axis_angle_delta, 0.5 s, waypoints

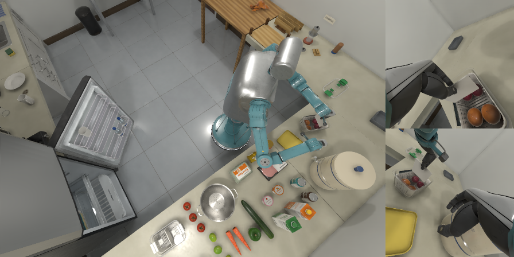R 519 -244 823, 12 7 -99, 86 49 14, 49, tips 15 15 124, 21 79 125, 4 79 125. L 593 22 772, 8 9 -99, -82 -55 -12, 0, tips 15 -40 124, 16 -52 125, 6 -45 63. Base. Camera -114 -768 1974, -17 32 -93, 95 31 -6

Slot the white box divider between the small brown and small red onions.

right position: 0.1 0.0 0.0; gripper: 4.9; thumb: 0.0 -0.1 0.0; index: 0.0 0.0 0.0; middle: 0.0 0.0 0.0
left position: 0.0 -0.1 -1.7; rotation: -0.93 0.12 -0.34 0.3; gripper: 0.0; thumb: 0.1 -1.2 -0.5; index: 0.2 1.3 -0.5; middle: 0.0 0.0 0.0
base: 0.0 0.0 0.0
